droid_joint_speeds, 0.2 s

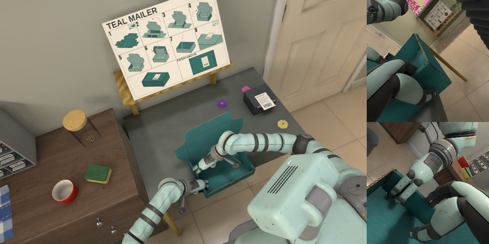R joints 66 22 -52 97 86 -76 6, 445 107 834, 7 9 -99, 2 100 9, 53, tips 13 7 104, 17 73 105, 3 72 105. L joints 34 64 -39 122 103 -59 -22, 389 148 782, 3 -14 -99, -12 98 -14, 4, tips 13 -38 103, 17 -53 104, 3 -54 104. Torso joints 178. Base. Camera 41 224 1876, 54 -10 -84, -35 -93 -12

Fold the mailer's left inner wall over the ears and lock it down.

[-0.01, 0.00, 0.00, 0.00, 0.00, 0.00, 0.00, 0.36, 0.000, 0.000, 0.000, 0.000, 0.000, 0.000, 0.000, 0.000, 0.000, 0.01, 0.00, -0.01, 0.00, -0.01, -0.01, 0.02, 1.00, 0.000, 0.000, 0.000, 0.000, 0.000, 0.000, 0.000, 0.000, 0.000, 0.000, 0.000, 0.000, 0.00]
